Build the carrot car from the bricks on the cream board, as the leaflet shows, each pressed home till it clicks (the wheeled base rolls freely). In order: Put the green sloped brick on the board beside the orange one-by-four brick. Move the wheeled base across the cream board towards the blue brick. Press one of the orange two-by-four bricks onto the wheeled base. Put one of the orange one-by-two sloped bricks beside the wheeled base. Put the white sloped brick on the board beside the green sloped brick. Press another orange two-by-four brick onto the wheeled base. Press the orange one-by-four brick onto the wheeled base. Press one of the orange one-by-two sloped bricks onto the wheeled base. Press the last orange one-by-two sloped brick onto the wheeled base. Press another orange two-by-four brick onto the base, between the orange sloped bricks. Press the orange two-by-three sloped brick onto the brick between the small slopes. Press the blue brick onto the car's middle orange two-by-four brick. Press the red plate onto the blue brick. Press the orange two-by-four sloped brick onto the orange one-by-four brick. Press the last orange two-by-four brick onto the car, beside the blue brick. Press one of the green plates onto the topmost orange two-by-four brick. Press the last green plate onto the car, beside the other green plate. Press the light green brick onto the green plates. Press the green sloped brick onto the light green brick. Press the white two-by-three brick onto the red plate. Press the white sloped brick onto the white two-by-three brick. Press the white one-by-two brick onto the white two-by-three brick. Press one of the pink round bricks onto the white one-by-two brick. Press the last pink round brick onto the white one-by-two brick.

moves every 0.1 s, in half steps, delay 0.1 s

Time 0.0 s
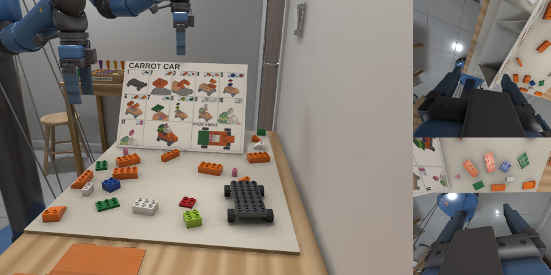C522 R420548436500600500507500400094e356513477 L479526517500600500507500400094e409485552

hold
B503497498
B509489493
B515481488
B517479487
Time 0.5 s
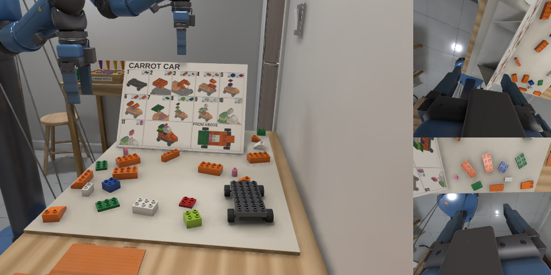C522 R421547434500600499506499400094e357513475 L480525513500600499506499400094e411485550

B512485490
hold
B500499500
B500500500
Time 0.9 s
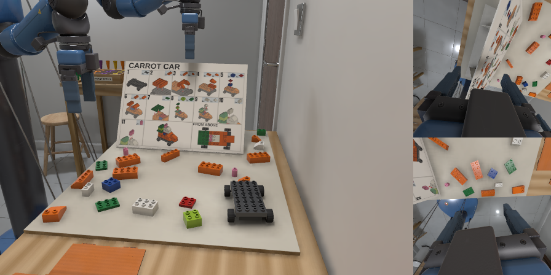C522 R426549423499600501504501400094e361513468 L487527501499600501504501400094e418485541

L489492514
B502499498
B503496498
B505494497
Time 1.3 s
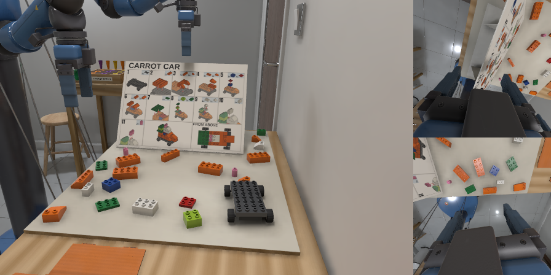C522 R423547426500600499503499400094e361513468 L485525504500600499503499400094e418485542

B505494497
B505494496
B504494496
B504494496
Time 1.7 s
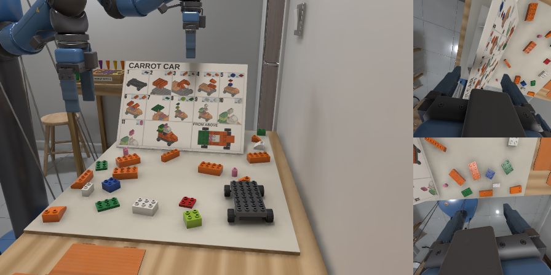C522 R426548421500600500502500400094e363513465 L488526498500600500502500400094e420485538

B505494496
B506493495
B506493495
B507492495
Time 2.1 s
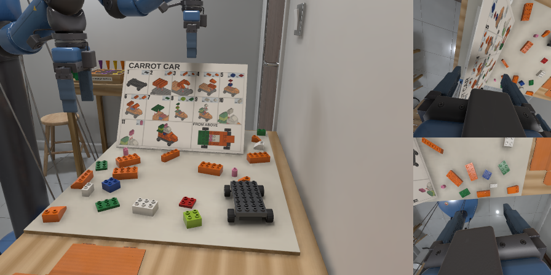C522 R426548418500600500501500400094e364513463 L490526494500600500501500400094e423485534

B507492495
B507492495
B506492495
B506492495
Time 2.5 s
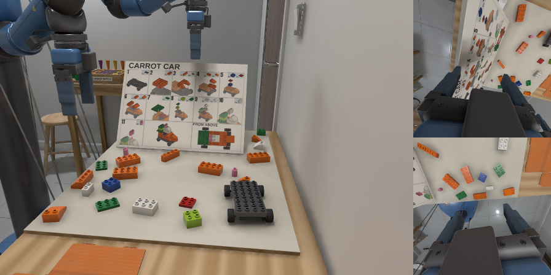C522 R428548413500600500499500400094e366513459 L493526488500600500499500400094e426485530

B506492494
B507492494
B507491495
B507492495
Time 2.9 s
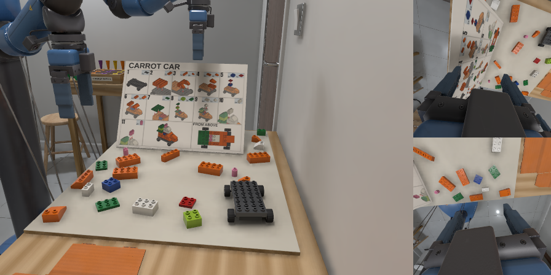C522 R429548408500600500498500400094e368513455 L495526482500600500498500400094e429485525

B506493495
B506493495
B505493496
B505494496
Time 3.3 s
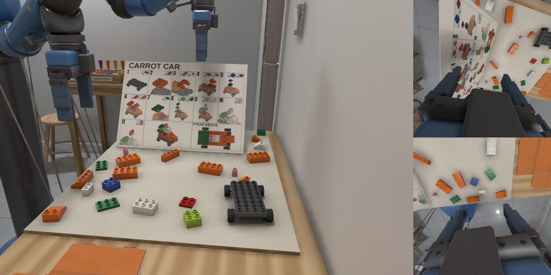C522 R430548403500600500496500400094e370513451 L497526477500600500496500400094e432485520

B504494496
B504495497
B504495497
B504496497
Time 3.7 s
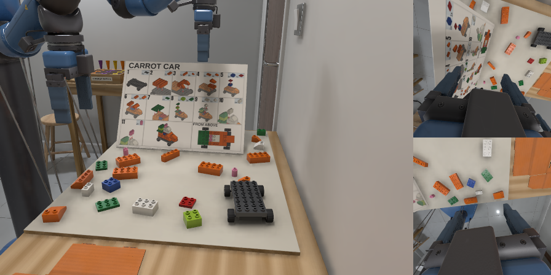C522 R431548400500600500495500400094e372513448 L499526473500600500495500400094e434485517

B503496498
B502498499
B502498499
hold
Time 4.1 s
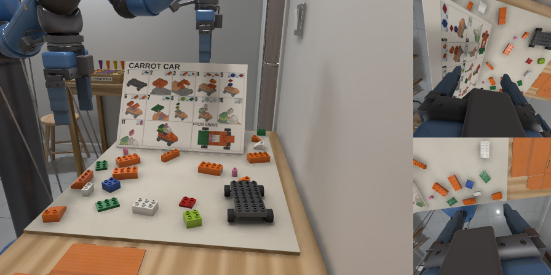C522 R432548398500600500494500400094e372513447 L500526470500600500495500400094e436485515

hold
hold
hold
hold
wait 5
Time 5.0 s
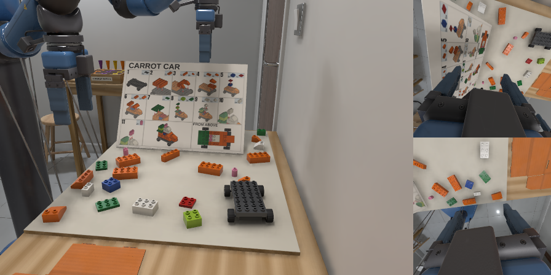C522 R432548398500600500494500400094e373513446 L500526470500600500494500400094e436485514

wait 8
R526510498500504500482 L512498510499500497460
R555520496498508499500 L526496522498500496460
R581528493496522495500 L537494531498500492460
R598534493496538492500 L545492537495500485500
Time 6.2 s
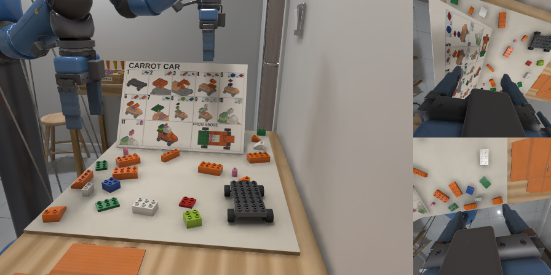C522 R439551397501600499489499401083e376513444 L504525473502600499494499400093e437485515

R609538490494554487500 L555492543494500477461
R615540489493570481500 L562492548491500470500
R614538491495578478500 L566490553488500463500
R609536490497582476500 L569488555487500458500
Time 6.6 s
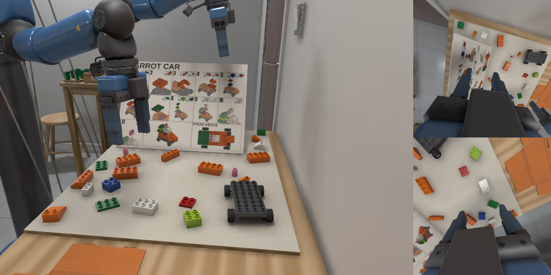C522 R464560395509599493447498415076e387512438 L516523483521598493494494400047e437489522

R609536490499582473500 L570490553486500452500
R610538489500580471500 L570490551487500451500
R616540488503576471500 L563492546488500453500
R618538489504568472500 L556494539487500458500
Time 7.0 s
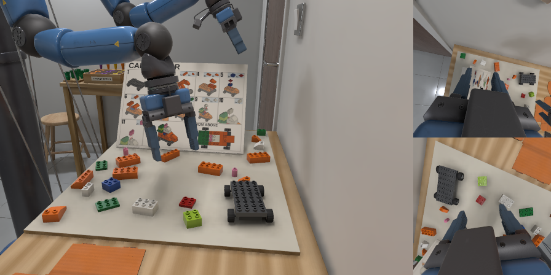C522 R488568393520596483409512460076e400509434 L532521494553583484490487401047e431496531

R606536491505552477500 L546500532488500463500
R589530492504534483500 L536504526491500470500
R571524494502520489500 L524508518493500478500
R551516495 L514510512495500485500
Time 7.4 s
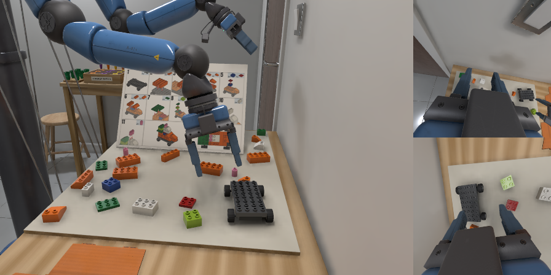C522 R510576391527594478404526494076e418501429 L541522501572566478486482403047e425501537

R527508496 L506508506
hold
hold
R498498499500502500500
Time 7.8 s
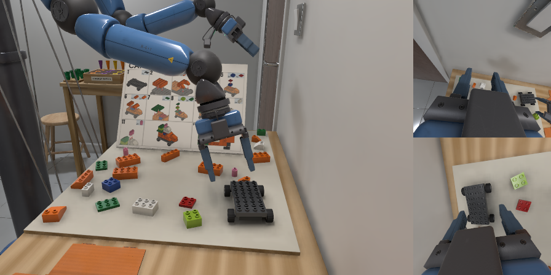C522 R515578391528593477404527496076e427496427 L542523502575562477485481403047e423502539

hold
hold
hold
hold
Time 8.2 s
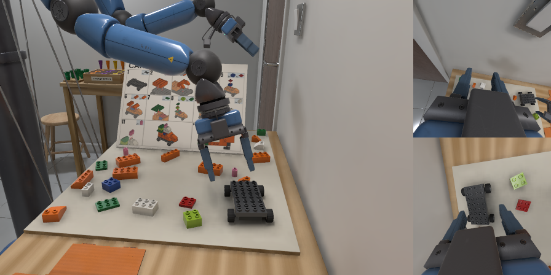C522 R515577391527593477404527496076e427496427 L542523502575562477485481403047e423502539

Re494510501 Le501506498
hold
R499498502e491524503 Le503514499
R500496500e489530502 L500496500e504520498
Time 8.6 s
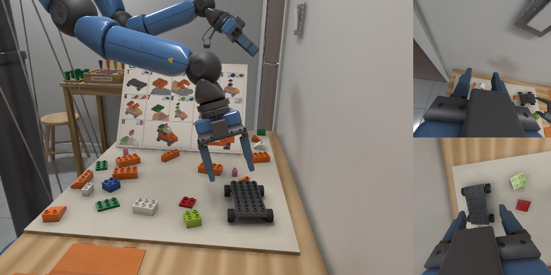C522 R515577391528593477404528496076e426497427 L542523502575562477485481403047e424503539

Re489536502 Le506524499
Re491534503 Le507524497
Re491536503 Le507526497
Re492540502 Le509528497
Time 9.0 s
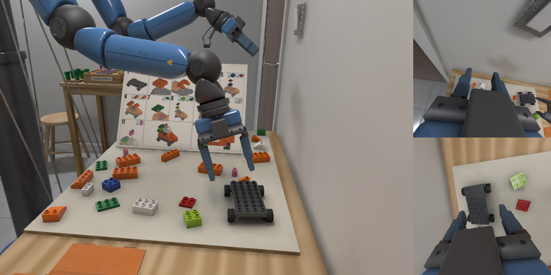C522 R515577391528593477404527496076e424504428 L542523502575562477485481403047e425508538

Re492542502 Le509530497
Re493544503 Le512532496
Re494544501 Le512532496
Re496544502 Le513532494
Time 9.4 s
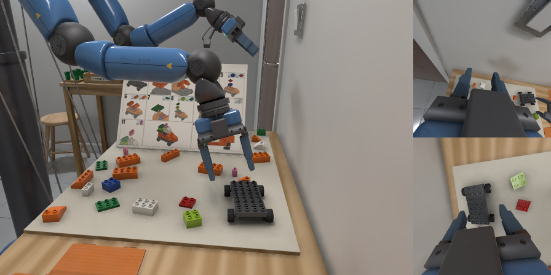C522 R515577391528593477404528496076e423513428 L542523502575562477485481403047e427515538

Re497542501 L500498500e515532495
Re500542500 Le515532495
Re500542500 Le515532495
Re500542500 Le515532495
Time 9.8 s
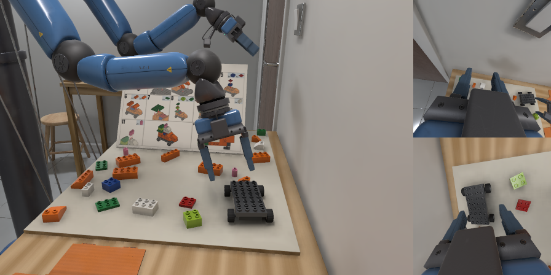C522 R515577391528593477404527496076e422523429 L542523502575562477485481403047e430522537

Re503540499 Le516530494
Re503538499 L500500500e516528494
Re504538498 Le516528494
Re504538498 Le518528495
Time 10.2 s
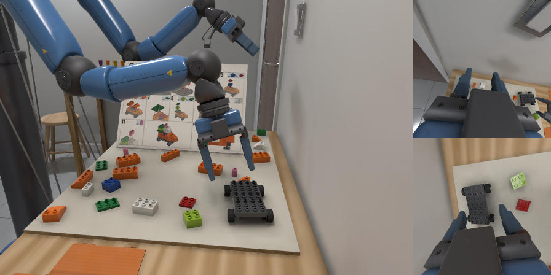C522 R515577391528593477404528496076e423532428 L542523502575562477485481403047e434529536

R500500500e504534498 Le516526494
Re504528498 Le513520494
R500500500e504524498 Le511516495
Re503520499 Le509514497
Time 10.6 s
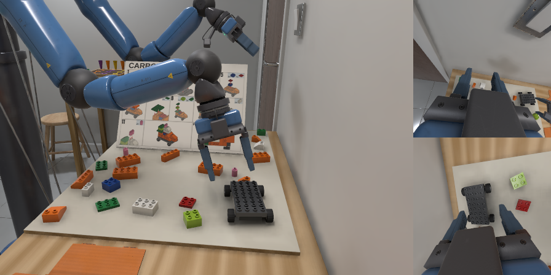C522 R515577391528593477404528496076e424539428 L542523502575562477485481403047e437534534

Re503518499 L500500500e507512497
Le506510499
hold
hold
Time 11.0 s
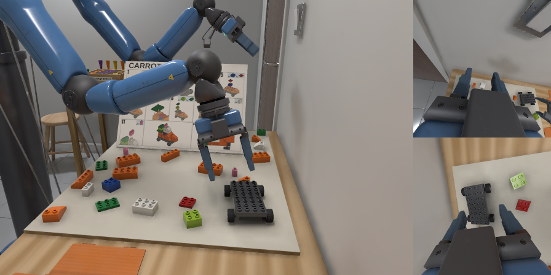C522 R515577391527593477404527496076e425543428 L542523502575562477485481403047e439537534

hold
hold
R510504499501500503500 L492500523501500498500
R520506499500500507500 L484500549502502497500
R524506499497502515500 L482514574505504496500
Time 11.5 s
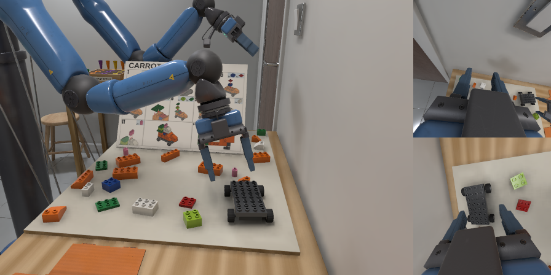C522 R516578390527594477404527496076e426542427 L542523504575562477485482403047e439537535

R526508500498502521500 L482534589509506497500
R524514499499504523500 L492564585514508504500
R521520497498504525500 L505590565518508512500
R517524499498502521500 L523606527520510520500
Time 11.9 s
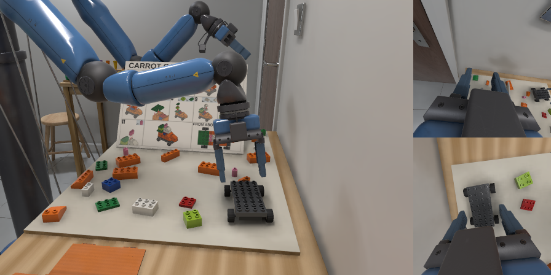C522 R521580390513596476401513498076e437533426 L538530521574563478481488403047e433543544

R511524498500502514500 L537610491518510524500
R504524498 L542608465515508524500
R501518498501500503500 L541604453512506525500
R500510500 L537602450511506524500
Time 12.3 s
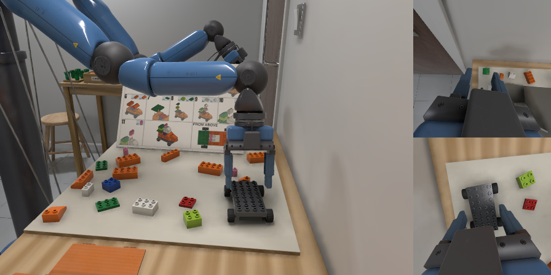C522 R524585390501597475400501500076e446523425 L546554522561577482475498403047e437540543

L532602454508506520500
L525596462506504513500
L518584473503502509500
L508566484
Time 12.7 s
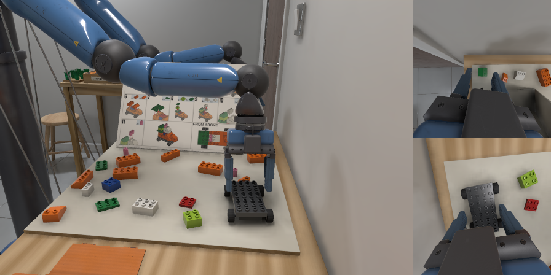C522 R524586390500597476400500499076e447522425 L553577513548586485471500404047e446531538

L503548492502500501500
L499524497
L499506497500500500500
L500500500
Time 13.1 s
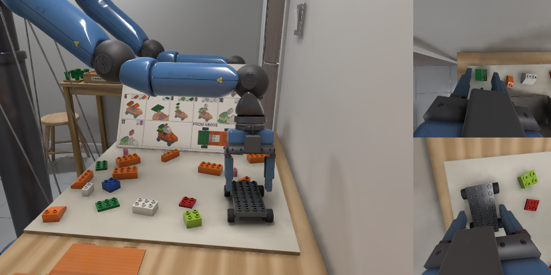C522 R524586390500597476400500499076e447522425 L554588510546588486471500404047e450527536

hold
hold
hold
R497512501499500502500 L498512499
R496524502 L497524501
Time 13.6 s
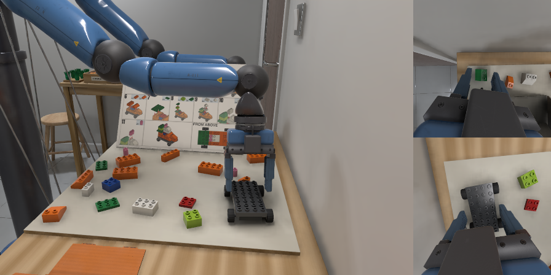C522 R524586390500597476400500499076e447522425 L554588510546588486470500404047e450527536

R498530503 L499530502
R501530503 L502530501
R502524501 L500524500
R500516500 L498516499
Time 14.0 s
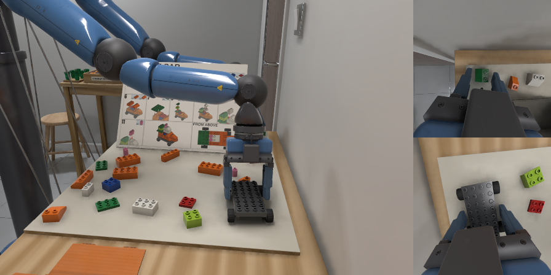C522 R524593390499597475400499500076e448521425 L554594511546588486470500404047e451525536

L497508501
hold
R500500500
R500500500500500500460 L500500500500498500460
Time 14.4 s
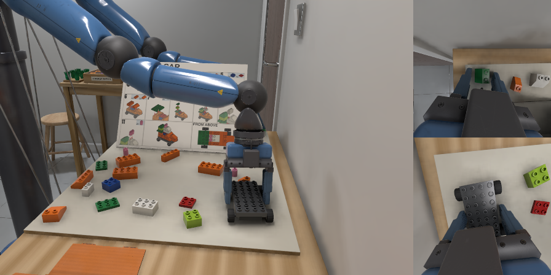C522 R524595390500597475400500499076e448520425 L554596510546588486470500404047e451525536

R500498500500500500460 L500500500500498500460
R500500500500500500460 L500498500500500500460
hold
L500500500500500500460
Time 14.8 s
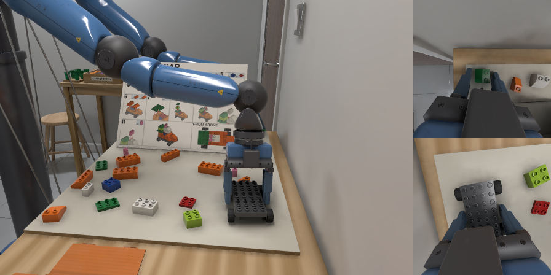C522 R524595390500597475400499499076e449520425 L554596511546588486471500404040e451525536

R499498502500500500460
R500498500500500500490
R500498500500500500490
R500498500500500500490
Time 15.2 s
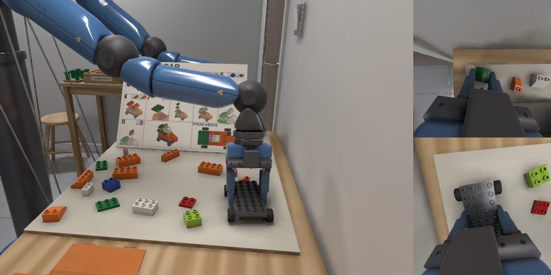C522 R524595390500597475400499499063e449520425 L554596511546588486471500404031e452525536

hold
hold
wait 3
R494476501500496500500 L498488499
R487456506502488501500 L497478501
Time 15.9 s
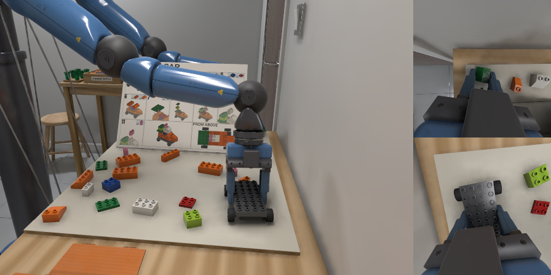C522 R524594390500597475400499499063e449520425 L554596511546588486471500404031e452525536

R470456516503472502500 L490474501
R455464525505460503500 L483474501
R441472535505448503500 L476476501
R429478542506434502500 L470476502
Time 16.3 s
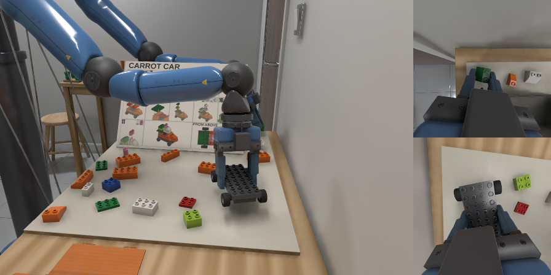C522 R517585394504598478403499476063e439532427 L552591511546588486471500404031e448529536

R420488545506424502500 L467482502
R417496546504422501500 L470486502
R417504546503422499500 L476492501
R419508547499422497500 L480500501
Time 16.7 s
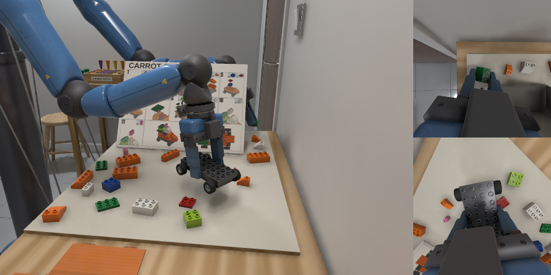C522 R499583404514598487431501428063e420547432 L545587511546588486471500404031e441536537

R425510544498428496500 L487504501
R434514538498436496500
R449516531498450496500
R464518522498464496500
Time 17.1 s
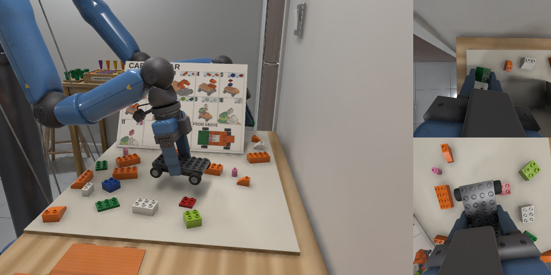C522 R484585413522597495476501403063e401555437 L543588511546588486471500404031e438538538

R477514513499478497500
R489508505
hold
R500500500
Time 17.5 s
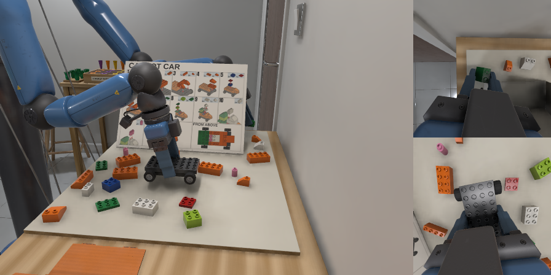C522 R480588416525597498489500401063e393557439 L543588511546588486471500404031e438538538

hold
R500504500
R500514500498500499500
R498522499
R498526499
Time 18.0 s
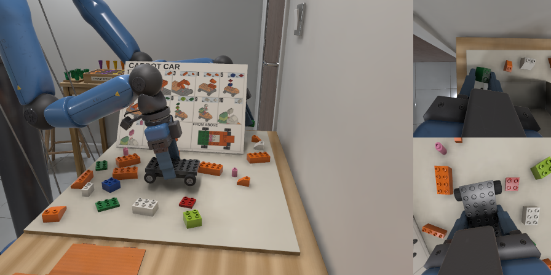C522 R480589416525597497489500401063e393557439 L543588511546588486471500404031e438538538

R500522500
R500516500
R500510500
hold
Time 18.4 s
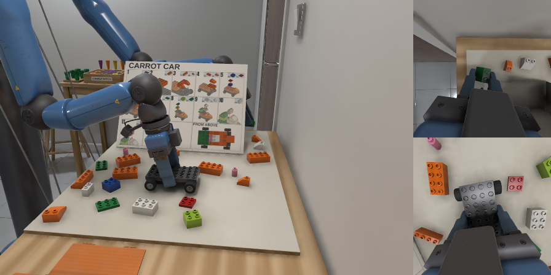C522 R480594415525597497489500401063e391557439 L543588511546588486471500404031e438538538

hold
R499500502500500500511
hold
hold
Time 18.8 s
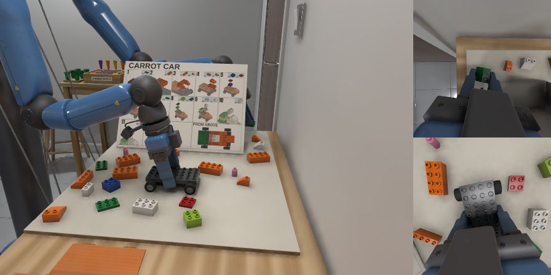C522 R480595415525597497489500401063e391557439 L543588511546588486471500404031e438538538

hold
hold
hold
R500498500
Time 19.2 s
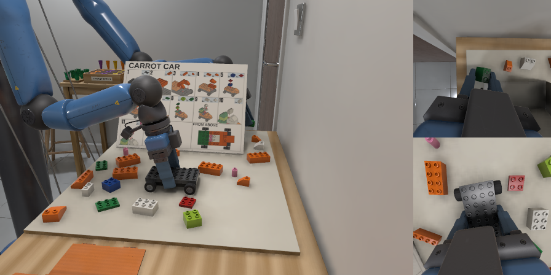C522 R480595416525597497489499401071e391557439 L543588511546588486471500404031e438538538

hold
R500494500
R500472500
R503448502499496502500
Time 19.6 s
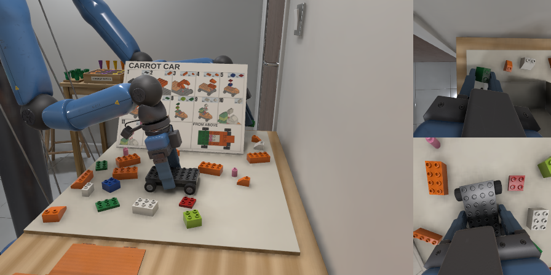C522 R480595416525597497489500401074e391557439 L543588511546588486471500404031e438538538

R520446513497470505500
R536458526495444508500
R547476534495426511500
R552492537495418511500
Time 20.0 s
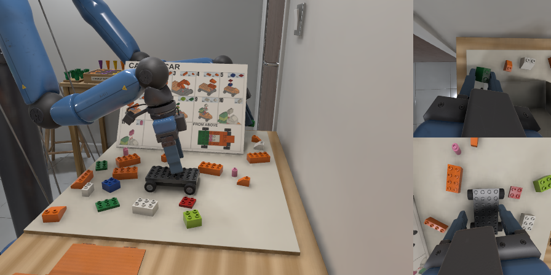C522 R484584419522598500511497401074e399556438 L543588511546588486471500404031e438538538

R554500538496416509500
R552506537498416506500
R551510536502418504500
R546514535502422504500
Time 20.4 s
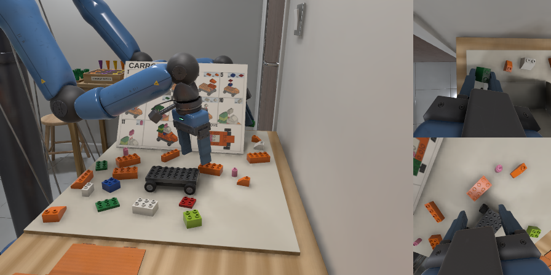C522 R496584427512599508568498426074e414550436 L543588511546588486471500404031e438538538

R537518527502440501500
R524520518503460499500
R511512509501480498500
hold
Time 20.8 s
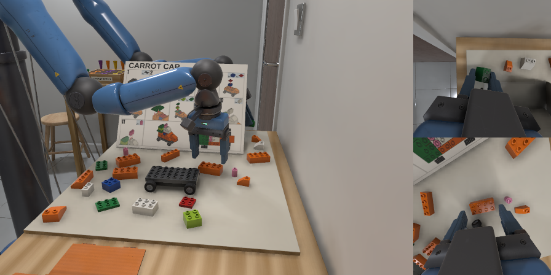C522 R504588433505599514593500464074e423545436 L543588511546588486471500404031e438538538

hold
hold
hold
R500512500
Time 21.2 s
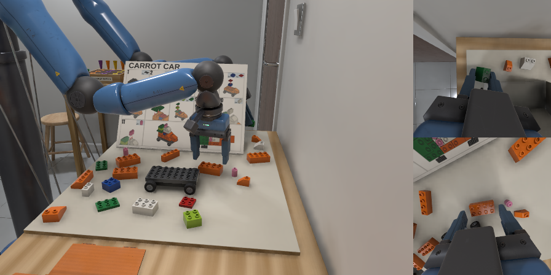C522 R504589433505599514594500467074e424545437 L543588511546588486471500404031e438538538

R499526502502500501500
R497532501
R498530499
R500524500
